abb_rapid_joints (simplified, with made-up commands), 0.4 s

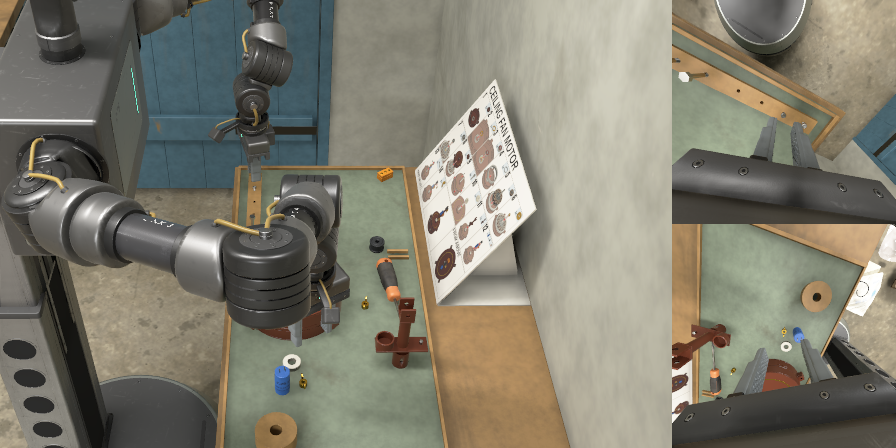R joints 108 38 -116 125 -70 4 55, 435 -254 209, 0 0 -100, -86 -50 0, 46. L joints 88 48 -126 136 -63 -26 7, 318 312 75, 0 0 -100, -27 96 0, 21. Torso joints 821. Base. Camera 405 -1148 1294, 5 73 -69, 100 -4 4
T_ROB_R: MoveAbsJ [107.9,37.6,-115.5,125.1,-70.1,3.6,54.6], v10, fine, tool0;
T_ROB_R: g_MoveTo 46.3;
T_ROB_L: MoveAbsJ [88.3,48.1,-125.6,135.7,-63.2,-26.2,7.5], v10, fine, tool0;
T_ROB_L: g_MoveTo 21.0;
Set_torso [820.9];
Set_base [0.0,0.0,0.0];

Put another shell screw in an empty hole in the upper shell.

T_ROB_R: MoveAbsJ [107.9,37.6,-115.5,125.0,-70.1,3.7,54.6], v10, fine, tool0;
T_ROB_L: MoveAbsJ [85.0,47.6,-125.0,132.9,-61.9,-27.8,-7.9], v50, fine, tool0;
